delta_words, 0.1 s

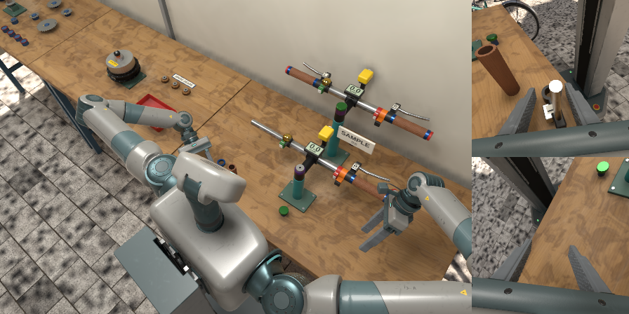R 298 1109 444, -47 86 -19, 31 36 88, 71. L -220 1250 767, 38 57 -73, -89 0 -46, 56. Base. Camera 1279, -8 82 57, 100 9 0

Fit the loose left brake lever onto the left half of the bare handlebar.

R right 0 tipaway 0 L right 2 down 10 near 5 tipaway 0 B500500500
